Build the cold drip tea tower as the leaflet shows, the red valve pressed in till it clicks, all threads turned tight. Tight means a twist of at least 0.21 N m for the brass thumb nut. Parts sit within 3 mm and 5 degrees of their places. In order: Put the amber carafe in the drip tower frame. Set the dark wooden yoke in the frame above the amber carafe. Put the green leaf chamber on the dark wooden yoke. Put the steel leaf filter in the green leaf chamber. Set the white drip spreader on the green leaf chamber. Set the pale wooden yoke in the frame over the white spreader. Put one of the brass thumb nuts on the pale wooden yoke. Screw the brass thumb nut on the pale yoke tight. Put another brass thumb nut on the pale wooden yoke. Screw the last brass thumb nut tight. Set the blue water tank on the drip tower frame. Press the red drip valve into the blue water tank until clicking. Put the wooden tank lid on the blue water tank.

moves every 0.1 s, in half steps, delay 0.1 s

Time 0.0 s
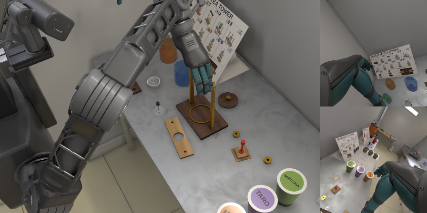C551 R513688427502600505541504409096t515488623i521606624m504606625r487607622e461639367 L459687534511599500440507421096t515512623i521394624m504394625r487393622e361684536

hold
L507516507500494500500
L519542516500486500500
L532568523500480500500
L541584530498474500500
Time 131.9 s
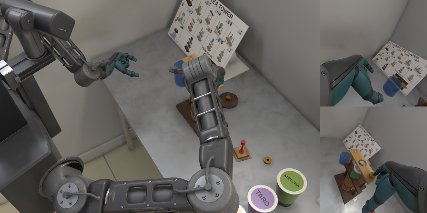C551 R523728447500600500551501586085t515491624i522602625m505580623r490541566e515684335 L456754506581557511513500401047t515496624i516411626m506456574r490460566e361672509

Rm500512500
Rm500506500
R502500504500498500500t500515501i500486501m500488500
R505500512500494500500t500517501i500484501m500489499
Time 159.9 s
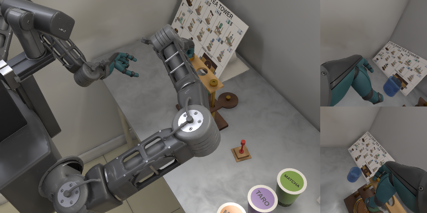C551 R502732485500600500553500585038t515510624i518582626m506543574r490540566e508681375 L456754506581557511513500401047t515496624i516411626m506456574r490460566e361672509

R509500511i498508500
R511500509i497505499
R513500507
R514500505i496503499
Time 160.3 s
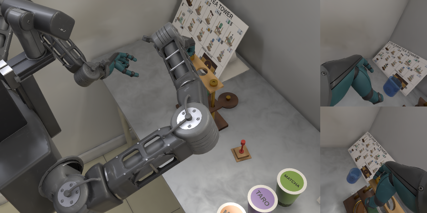C551 R503732487500600500552500585041t515510624i517587626m506543574r490540566e508681377 L456754506581557511513500401047t515496624i516411626m506456574r490460566e361672509

R516498505i497502500
R516498501i497500500
R516500497i498498500
R514502497i499495500
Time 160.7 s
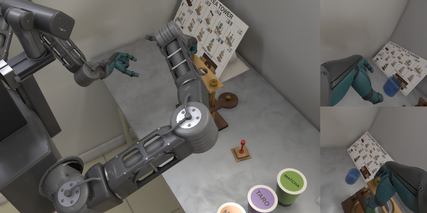C551 R505732488500600500552500585043t515509624i514591625m506543574r490540566e508682377 L456754506581557511513500401047t515496624i516411626m506456574r490460566e361672509

R512502497i499494500
R512500495i500493500
R513500493i500493500
R511500489i500493500
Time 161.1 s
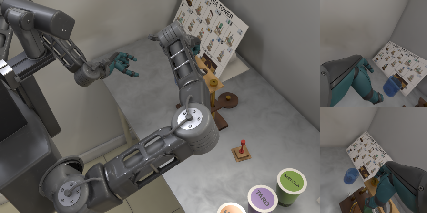C551 R507732488500600500552500585042t515509624i514589625m506543574r490540566e508682377 L456754506581557511513500401047t515496624i516411626m506456574r490460566e361672509

R507500489i500492500
R507500489
R505500488i501491500
R501500486
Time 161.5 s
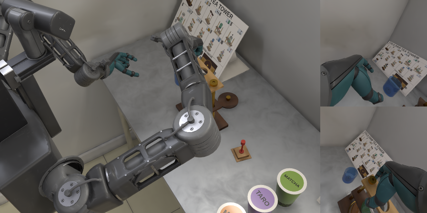C551 R510732486500600500553500585041t515509624i513587625m506543574r490540566e509682375 L456754506581557511513500401047t515496624i516411626m506456574r490460566e361672509

R497502486i502492500
R495502488
R495500488i502492501
R493500489e501490490
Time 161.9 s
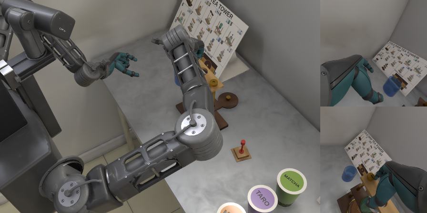C551 R510732484501600500553500585039t515509624i514584625m506543574r490540566e510682372 L456754506581557511513500401047t515496624i516411626m506456574r490460566e361672509

R489500491
R486500495i502498500
R488500495i501501500
R486500499i501502500
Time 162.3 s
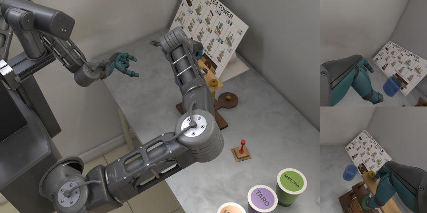C551 R509732482501600500553500585036t515510624i515578626m506543574r490540566e510680370 L456754506581557511513500401047t515496624i516411626m506456574r490460566e361672509

R484502503i501504500
R484500505i501504500
R481500506i502505500
R481500508i503506500
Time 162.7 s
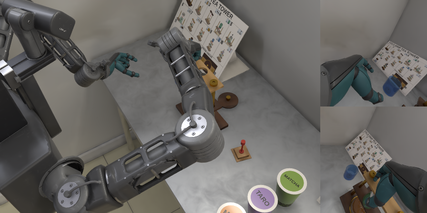C551 R507732481501600500554500584037t515510624i514579625m506543574r490540566e510680371 L456754506581557511513500401047t515496624i516411626m506456574r490460566e361672509

R481500512i503507500
R485500515i503510500
R491500515i502512500
R493502513i501513500
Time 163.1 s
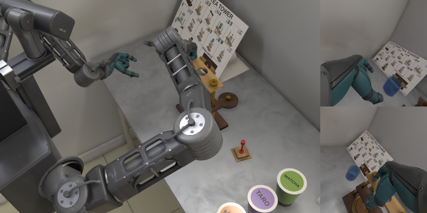C551 R503732483500600500553500585036t515510624i517577625m506543574r490540566e509680373 L456754506581557511513500401047t515496624i516411626m506456574r490460566e361672509

R495502512i500515500
R499500514i499516500
R505500514i499515499
R507500513i499512499
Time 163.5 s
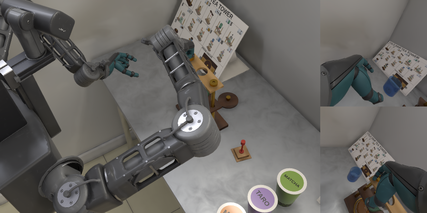C551 R502733485500600500552500585040t515510624i518585626m506543574r490540566e508680375 L455754506581557511513500401047t515496624i516411626m506456574r490460566e361672509

R509500511i499508499
R509498509i498504500
R511498509i498500500
R509500507i497496500
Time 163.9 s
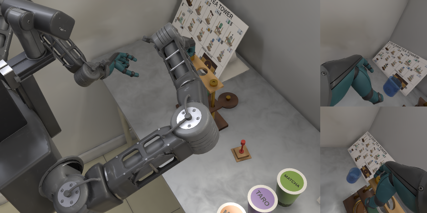C551 R503732487500600500553500585044t515509624i517594625m506543574r490540566e508680377 L456754506581557511513500401047t515496624i516411626m506456574r490460566e361672509

R509502507i498495500
R512500503i498494500
R514500499i498494500
R512500497i499494500
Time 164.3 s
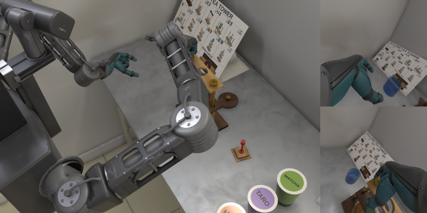C551 R505732488500600500553500585042t515509624i515590625m506543574r490540566e508681377 L456754506581557511513500401047t515496624i516411626m506456574r490460566e361672509

R512500497i499493500
R514500495i499493500
R513500493i499492500
R511500491
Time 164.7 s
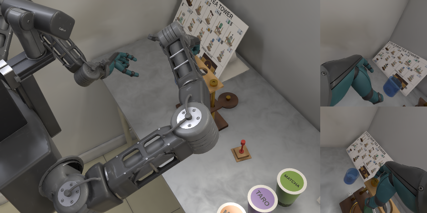C551 R508732488500600500553500585041t515509624i514588625m506543574r490540566e508681376 L456754506581557511513500401047t515496624i516411626m506456574r490460566e361672509

R507500489i500491500
R505500486i500491501
R505500486i501491501
R503500486i501490500
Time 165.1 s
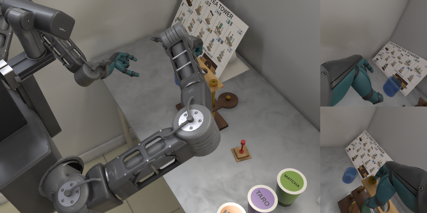C551 R510732486500600500553500585041t515509624i513587625m506543574r490540566e509681374 L456754506581557511513500401047t515496624i516411626m506456574r490460566e361672509

R499500488
R495502488
R493500487i502493500
R493500487
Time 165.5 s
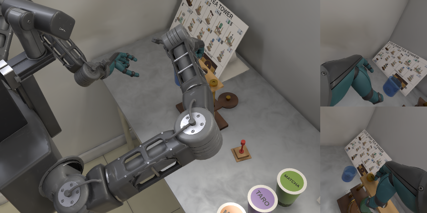C551 R510732484500600500553500585039t515509624i514583625m506543574r490540566e510681373 L456754506581557511513500401047t515496624i516411626m506456574r490460566e361672509

R491500491i502496500
R487500493
R488500495i501502500
R486500497i501502501
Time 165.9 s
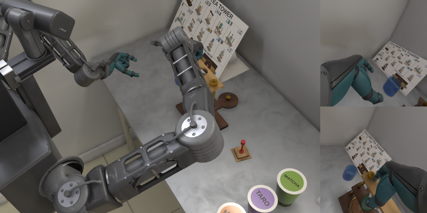C551 R509732482501600500553500585037t515510624i515579625m506543574r490540566e510681370 L456754506581557511513500401047t515496624i516411626m506456574r490460566e361672509

R484500501i502502501
R484500503i502502501
R481502506i502503500
R479502508i503504500
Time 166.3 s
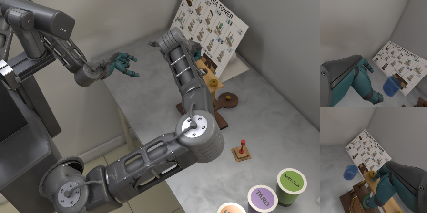C551 R507732481501600500554500584037t515510624i514580626m506543574r490540566e510681370 L456754506581557511513500401047t515496624i516411626m506456574r490460566e361672509

R481502510i503506500
R485500513i503509500
R487500515i502511500
R489500515i502514500
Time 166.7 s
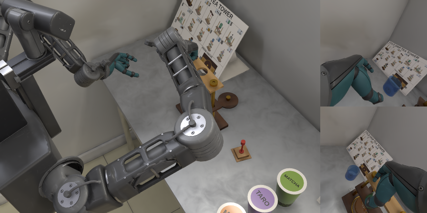C551 R505732482500600500554500584035t515510624i515576625m506543574r490540566e510680372 L456754505581557511513500401047t515496624i516411626m506456574r490460566e361672509

R491502515i502516500
R495502516i501517500
R501500514i500517499
R505500514i500515499
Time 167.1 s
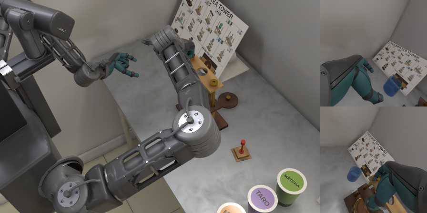C551 R502733484500600500553500585037t515510624i518580626m506543574r490540566e509680374 L455754506581557511513500401047t515496624i516411626m506456574r490460566e361672509

R507500513
R509500511i499505499
R507500507i498500500
R507500507i497492500
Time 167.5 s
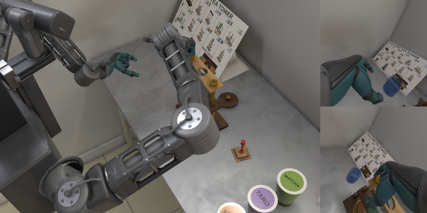C551 R503733487500600500553500585045t515509624i518595625m506543574r490540566e508681376 L456754506581557511513500401047t515496624i516411626m506456574r490460566e361672509

R509500507i498490501
R512500505i499490500
R512500501i499492500
R514500497i498493500
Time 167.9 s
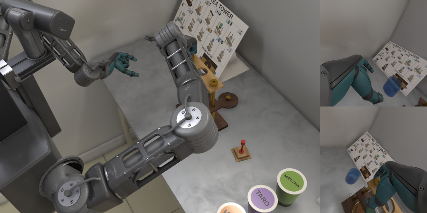C551 R505733489500600500552500585041t515509624i516587625m506543574r490540566e508681377 L456754506581557511513500401047t515496624i516411626m506456574r490460566e361672509

R516500495
R519500494
R521500492i497495500
R517500487i497494500
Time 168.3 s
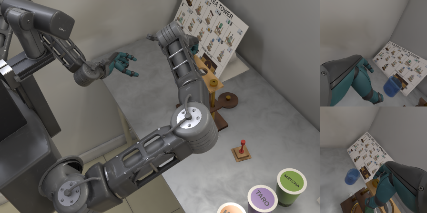C551 R506732489500600500552500585040t515509624i516586625m506543574r490540566e508682377 L455754506581557511513500401047t515496624i516411626m506456574r490460566e361672509

R511500485i497493500
R507502487i499492500
R507502487i500490500
R505502486
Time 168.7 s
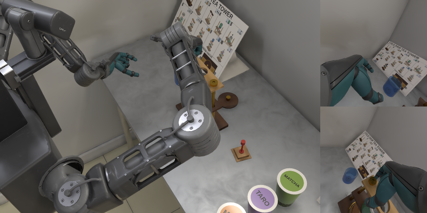C551 R510732487500600500553500585040t515510624i513586625m506543574r490540566e509682375 L456754506581557511513500401047t515496624i516411626m506456574r490460566e361672509

R501500486i502491500
R495500488
R495500488i502495500
R493500487
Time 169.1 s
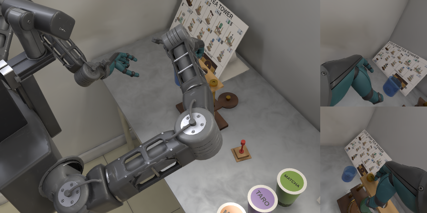C551 R510732484501600500553500585038t515510624i513583625m506543574r490540566e510682372 L456754506581557511513500401047t515496624i516411626m506456574r490460566e361672509

R491500487
R489500491i502498500
R488500495i502500500
R486500497i502501500
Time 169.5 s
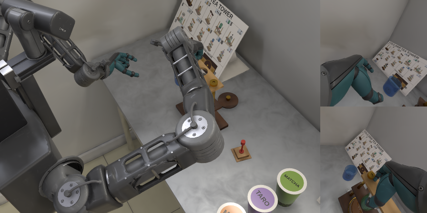C551 R509732482501600500553500585036t515510624i514579625m506543574r490540566e510681371 L456754506581557511513500401047t515496624i516411626m506456574r490460566e361672509

R486502499i502503501
R484502503i503504501
R481502506i503504501
R479502508i503504500
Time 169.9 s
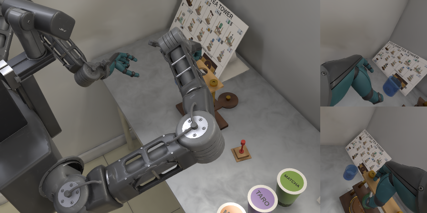C551 R508732481501600500554500584038t515510624i514581626m506543574r490540566e510681370 L456754506581557511513500401047t515496624i516411626m506456574r490460566e361672509

R498500502500500500500i504504500
R500500502
Ri504504500
hold
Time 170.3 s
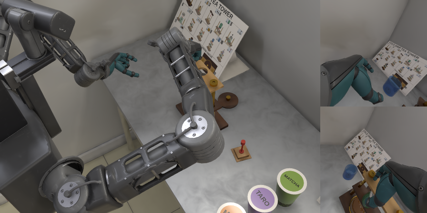C551 R508732481501600500555500583038t515510624i515582625m506543574r490540566e510681370 L456754506581557511513500401047t515496624i516411626m506456574r490460566e361672509

Ri503505500
hold
Ri503506500
R496498504502496502500
R498494500502492502500i502507500
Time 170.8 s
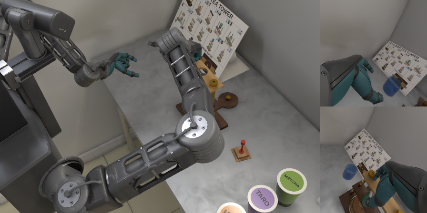C551 R508732480501600499555500583038t515510624i516582625m506543574r490540566e510681370 L456754506581557511513500401047t515496624i516411626m506456574r490460566e361672509

R500484500
R498470502
R498472504i501505500
R500486502i499501500
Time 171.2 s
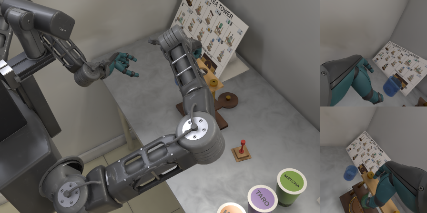C551 R508728480500600500552500585042t515510624i518589625m506543574r490540566e510680369 L456754506581557511513500401047t515496624i516411626m506456574r490460566e361672509

Ri498496500
hold
hold
hold
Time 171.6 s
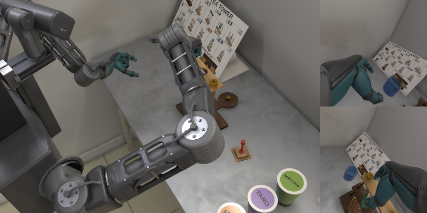C551 R508727480500600500552500585040t515509624i516585625m506543574r490540566e510680369 L456754506581557511513500401047t515496624i516411626m506456574r490460566e361672509

hold
Rt500497501i501504501m499500507
Rt500489501i503511501m499505525
Rt500483500i506514500m499530545
Rt500483498i506513499m498552541
Rt500489498i505510498m500554524
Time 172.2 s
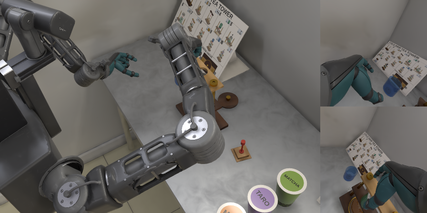C551 R508727480500600500552500585068t515495625i520598626m503558612r490540566e510680369 L456754506581557511513500401047t515496624i516411626m506456574r490460566e361672509

Rm503536506
Rm502516500
hold
R500500502500496502500t500507501i500491501m501491500
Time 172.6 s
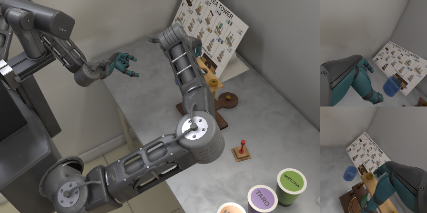C551 R508727480500600500552500585096t515488623i523605625m506605625r490540566e510680369 L456754506581557511513500401047t515496624i516411626m506456574r490460566e361672509

R503500512500488500500t500516501i500488501m500488500
R506500523500482500500t500515501i500488500m500488500
R506500527500478500500t500512500i500490499m500488500
R506502527500476500500t500513500i500490500m500488500
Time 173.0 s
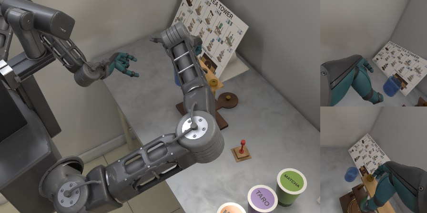C551 R509727484500600500544500590074t515503624i523591626m506593625r490540566e510682371 L456754506581557511513500401047t515496624i516411626m506456574r490460566e361672509

R506500527500476500500t500514500i500488500m500488500
R506500527500476500500t500512500i500488500m500488500
R506502527500478500500t499500500i500497500m500496500
R506504525500480500500t500503500i500499500m500497500r500500499
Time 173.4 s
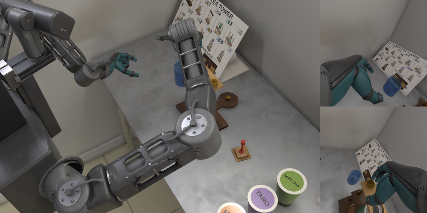C551 R510727489500600500527500596045t515518625i523577625m506577625r490540566e509685376 L456754506581557511513500401047t515496624i516411626m506456574r490460566e361672509

R505514516500484500500i500495500m500496500r500499500
R503520510502490500500i500495500r500499500
R502526504t500501500i500499500m500499500r500500501
R500522502t500506499i500498499m500497499r500501499
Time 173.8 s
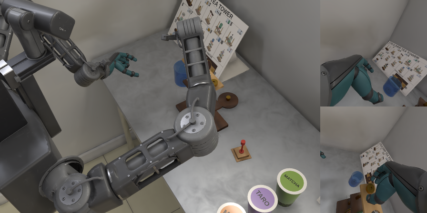C551 R511730492500600500517500598040t515519625i523574625m506574625r490540566e509688378 L456754506581557511513500401047t515496624i516411626m506456574r490460566e361672509

R500514500t500501500i500499500m500499500r500501500
Rt500505499i500496499m500497499r500500499
R500500500t500499500i500499500m500500501r500500501
hold
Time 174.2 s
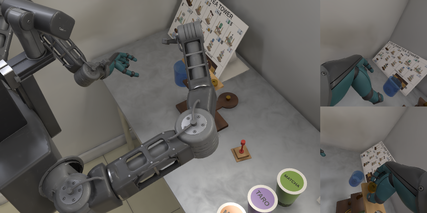C551 R511733493500600500517500599034t515523624i523571625m506571625r490540565e509689378 L456754506581557511513500401047t515496624i516411626m506456574r490460566e361672509

Rt500503501i500497501m500496501
Rm500495500
Rt500504500i500496500m500494499
Rt500505500i500494500m500494500
R500500500t500506500m500495500
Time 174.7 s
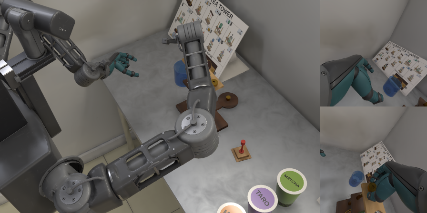C551 R511733493500600500517500598027t515525625i523568626m506567625r490541566e509689378 L456754506581557511513500401047t515496624i516411626m506456574r490460566e361672509

Ri500495500m500500499
Rt500508498i500496499m500495498r500500499
Rt502523492i499489496m500488495r500500497
Rt504533485i498484493m499482492
Rt503527489i498487495m499486494r500500497
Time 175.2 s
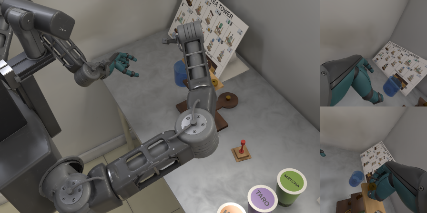C551 R511733493500600500517500598020t515530624i524564625m507564625r490541565e509689378 L456754506581557511513500401047t515496624i516411626m506456574r490460566e361672509

Rr500500497
Rt503525490
Rr500500497
hold
Rr500501497
R500498500498502498500
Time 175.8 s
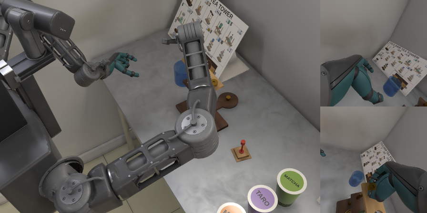C551 R511733493500600500517500599019t515530624i524564625m506564625r490541560e509689378 L456754506581557511513500401047t515496624i516411626m506456574r490460566e361672509

R500498500500512498500
R500498500500522500500t503527490i497487496m500486494r500501498
R502498500500526500500t504528489
R502500500500528500500t505531487i497485495m499484493
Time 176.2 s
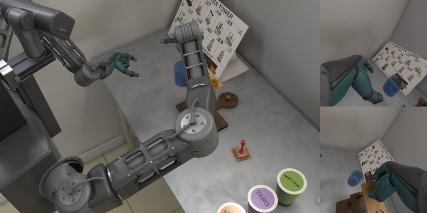C551 R511733493500600500527500596019t514530624i524563625m506564625r490542557e508687379 L456754506581557511513500401047t515496624i516411626m506456574r490460566e361672509

R502500500500528500500t506535485i497483494m499482492r500501499
R502500500498528500500t507536483i497482493m499481491
R502498500498528500500
R502500500500528500500t508536483
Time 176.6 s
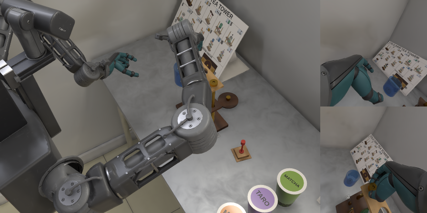C551 R511733493500600500544500590019t513530624i524563625m506564625r490543556e507685380 L456754506581557511513500401047t515496624i516411626m506456574r490460566e361672509

R502500500500528500500
R502498498500528500500
R502500498500528500500t510536483
R502500498498528500500e484482517
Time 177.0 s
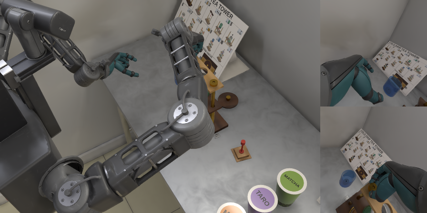C551 R510733493500600500561500579018t511530624i524563625m506564625r490543556e506683382 L456754506581557511513500401047t515496624i516411626m506456574r490460566e361672509

R504500498498528500500
R504500498500526500500t512536483
R504500498500520500500
R504500498498514500500
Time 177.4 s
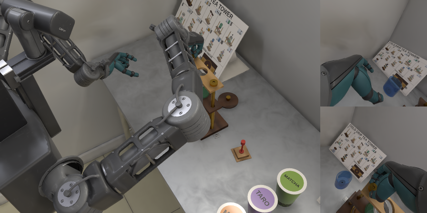C551 R510733493500600500575500566018t511530624i524562625m507565625r490543556e503680385 L456754506581557511513500401047t515496624i516411626m506456574r490460566e361672509

R504500498498512500500t514537483
R504500498500512500500
R504500498500510500500
R504500498498510500500t515537482
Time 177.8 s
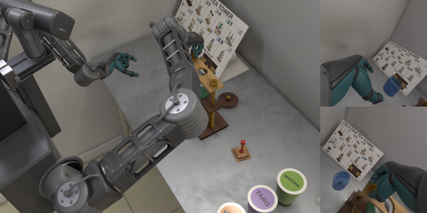C551 R511733493500600500581500559018t511530624i524562625m507565625r490543556e502679387 L456754506581557511513500401047t515496624i516411626m506456574r490460566e361672509

R504500498498512500500
R504500498500512500500
R504500498500512500500t516538481m498480490
R504500498498512500500
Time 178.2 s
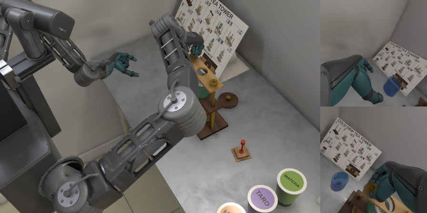C551 R510733493500600500584500554019t512530624i524562625m507565625r490543556e500679389 L456754506581557511513500401047t515496624i516411626m506456574r490460566e361672509

R504500496498510498500t509536482m499479490
R505500490498510500500t493524488i498485494m501480491
Rt491512495m501483493
Ri498485494
